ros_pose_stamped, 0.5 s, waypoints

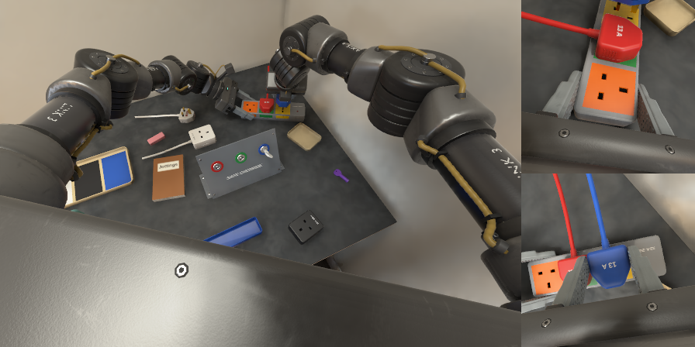R 701 64 89, 50 7 -86, 14 -99 0, 48. L 683 172 19, 11 -81 -58, -99 -14 0, 61. Base. Camera 111 14 628, 47 10 -88, 21 -98 0
right_pose: {position: {x: 0.7006, y: 0.0637, z: 0.0892}, orientation: {x: -0.963, y: -0.069, z: -0.261, w: 0.018}}
right_gripper: {position: 0.0478}
left_pose: {position: {x: 0.6828, y: 0.1715, z: 0.0190}, orientation: {x: 0.670, y: -0.583, z: 0.346, w: 0.302}}
left_gripper: {position: 0.0614}
base: {forward: 0.0000, left: 0.0000, turn_left: 0.000}

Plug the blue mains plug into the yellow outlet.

right_pose: {position: {x: 0.7039, y: 0.0622, z: 0.0815}, orientation: {x: -0.965, y: -0.058, z: -0.255, w: 0.014}}
right_gripper: {position: 0.0351}
left_pose: {position: {x: 0.6821, y: 0.1715, z: 0.0099}, orientation: {x: 0.677, y: -0.581, z: 0.339, w: 0.300}}
left_gripper: {position: 0.0479}
base: {forward: 0.0001, left: 0.0000, turn_left: 0.000}
